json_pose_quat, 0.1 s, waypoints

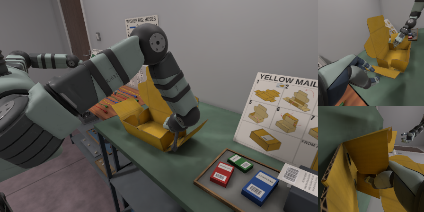R 547 -114 892, 66 9 -75, -9 100 3, 0, tips 16 39 103, 14 47 105, 5 39 53, -8 36 47. L 453 257 1007, -14 -53 -84, -86 48 -17, 7, tips 13 -25 103, 13 -54 104, 5 -36 61, -8 -34 55. Base. Camera 79 -575 1317, 58 70 -41, 75 -66 -6
{"right": {"position": [0.547, -0.114, 0.892], "rotation": [0.352, -0.038, 0.935, 0.032], "gripper": 0.000, "thumb": [0.016, 0.039, 0.103], "index": [0.014, 0.047, 0.105], "middle": [0.005, 0.039, 0.053], "ring": [-0.008, 0.036, 0.047]}, "left": {"position": [0.453, 0.257, 1.007], "rotation": [0.197, 0.463, -0.839, 0.208], "gripper": 0.007, "thumb": [0.013, -0.025, 0.103], "index": [0.013, -0.054, 0.104], "middle": [0.005, -0.036, 0.061], "ring": [-0.008, -0.034, 0.055]}, "base": [0.000, 0.000, 0.000]}

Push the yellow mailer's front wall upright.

{"right": {"position": [0.547, -0.116, 0.881], "rotation": [0.349, -0.038, 0.936, 0.033], "thumb": [0.020, 0.075, 0.075], "index": [0.024, 0.008, 0.075], "middle": [0.005, 0.038, 0.053], "ring": [-0.008, 0.035, 0.047]}, "left": {"position": [0.469, 0.227, 1.014], "rotation": [0.112, 0.407, -0.891, 0.167], "gripper": 0.015, "thumb": [0.012, -0.020, 0.104], "index": [0.012, -0.059, 0.105], "middle": [0.005, -0.037, 0.062], "ring": [-0.008, -0.034, 0.056]}, "base": [0.000, 0.000, -0.001]}
